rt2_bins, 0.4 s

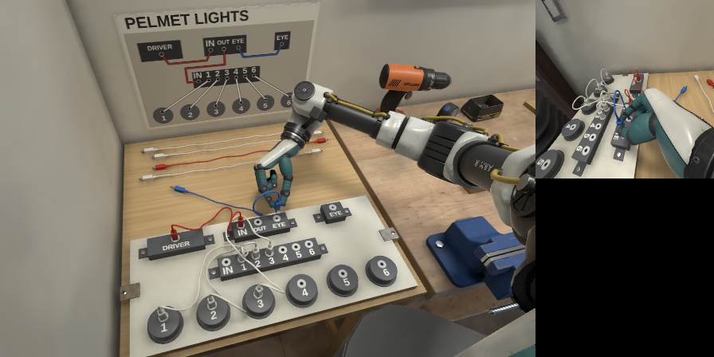R 347 -359 95, -42 63 -65, 81 58 4, 2, tips 14 34 124, 17 57 126, 7 45 67, -10 42 59, -21 41 53. Base. Camera 206 76 677, 24 -62 -74, -92 -40 4

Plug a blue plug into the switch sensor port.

0 126 129 115 128 128 128 255 128 128 128 128 128 128 128 128 128 128 128 128 128 128 128 128 128 128
